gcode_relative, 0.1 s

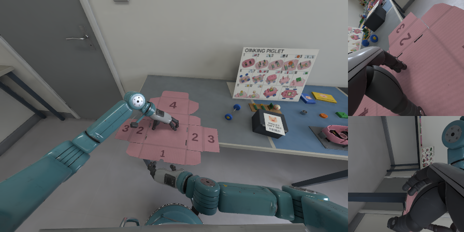R 332 42 764, 65 15 -74, 0 98 19, 59, tips 15 10 124, 21 84 125, 4 84 125. L 517 41 783, 7 -1 -100, 1 100 -1, 96, tips 15 12 123, 21 -101 126, 4 -106 125. Base. Camera 176 -1 1284, 64 -1 -76, -2 -100 0

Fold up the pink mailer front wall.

T1 G91 G1 X3.0 Y-0.7 Z-11.4 A0.2 B-0.3 C0.2 S59.4
T2 G91 G1 X-0.1 Y-0.2 Z-3.1
